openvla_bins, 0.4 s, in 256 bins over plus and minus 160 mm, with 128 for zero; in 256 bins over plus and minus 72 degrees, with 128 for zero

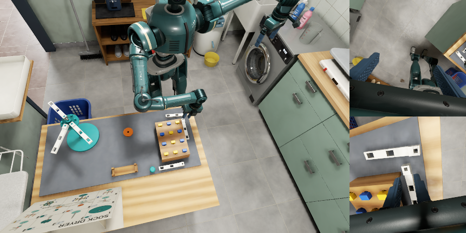R 73 -1 1145, -29 51 81, 93 -3 36, 25. L 464 -394 956, -7 48 87, -80 49 -34, 110. Base. Camera 1070, 7 -49 -87

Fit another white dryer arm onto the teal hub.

122 137 139 128 128 129 58 128 128 128 128 128 128 255 128 128 128
